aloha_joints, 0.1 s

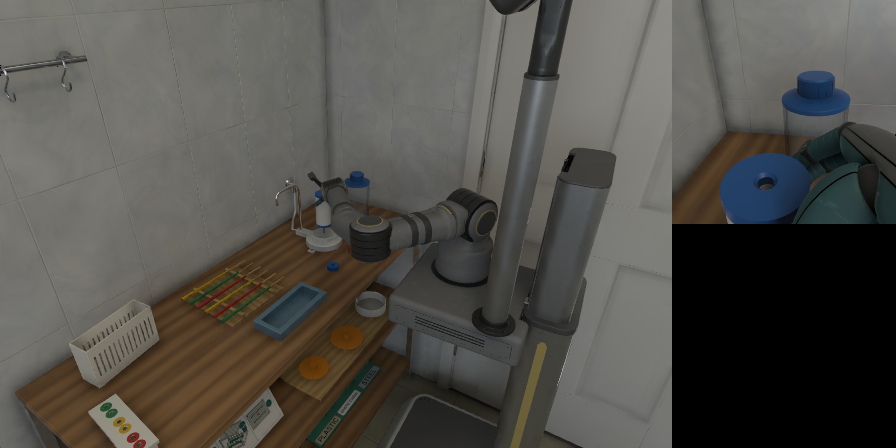R joints -63 90 -86 113 78 29 76, 558 -134 155, 72 -16 -67, -20 -98 1, 45, tips 13 5 104, 17 61 105, 4 62 105. Torso joints 571. Base. Camera -166 954 783, 47 -74 -48, -85 -52 -2
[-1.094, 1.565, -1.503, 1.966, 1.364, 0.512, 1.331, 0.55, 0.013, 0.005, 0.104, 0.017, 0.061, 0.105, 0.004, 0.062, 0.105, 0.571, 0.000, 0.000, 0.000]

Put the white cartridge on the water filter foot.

[-1.088, 1.596, -1.436, 1.953, 1.394, 0.466, 1.356, 0.37, 0.014, 0.023, 0.103, 0.017, 0.051, 0.102, 0.004, 0.056, 0.103, 0.571, 0.000, 0.000, 0.000]
